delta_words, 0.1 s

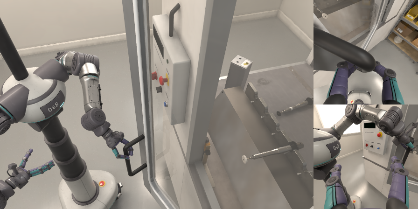R -386 756 435, 52 10 85, 85 -6 -52, 83, tips 0 -50 96, 8 49 97, -8 49 97. L -109 799 468, 63 68 -37, -52 1 -85, 5, tips 0 8 96, 8 -6 96, -8 -10 97. Camera 2036, -1 75 66, 100 2 0

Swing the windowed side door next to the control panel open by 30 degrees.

R right 0 L left 34 down 1 near 31 tipnear 1 cw 3 tipright 1 open 1t500501500i500499500m500502499
